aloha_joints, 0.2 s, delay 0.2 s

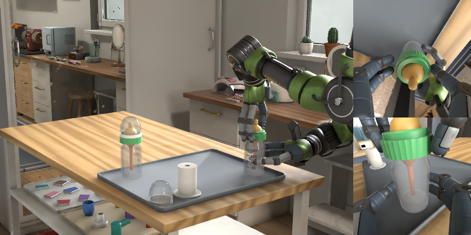R joints -24 9 50 93 -72 -24, 482 171 49, 55 82 -17, 83 -55 0, 51, tips 0 -34 145, 12 34 146, -12 34 146. L joints -1 1 106 35 -91 117, 486 177 120, -1 1 -100, 34 -94 -1, 63, tips 0 40 145, 12 -40 146, -12 -40 146. Torso joints 775. Base. Camera -556 1227 497, 78 -58 -22, -60 -80 0
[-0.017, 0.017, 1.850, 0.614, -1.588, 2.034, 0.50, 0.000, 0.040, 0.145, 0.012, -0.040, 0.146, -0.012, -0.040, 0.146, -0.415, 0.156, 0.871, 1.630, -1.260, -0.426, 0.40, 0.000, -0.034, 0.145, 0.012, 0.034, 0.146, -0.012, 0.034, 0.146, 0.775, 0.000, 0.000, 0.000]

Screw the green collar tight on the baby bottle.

[-0.106, -0.081, 1.953, 0.259, -1.231, 2.712, 0.41, 0.000, 0.035, 0.145, 0.012, -0.035, 0.146, -0.012, -0.035, 0.146, -0.414, 0.159, 0.865, 1.631, -1.260, -0.431, 0.28, 0.000, -0.003, 0.135, 0.012, 0.008, 0.138, -0.012, 0.007, 0.138, 0.775, 0.000, 0.000, 0.000]
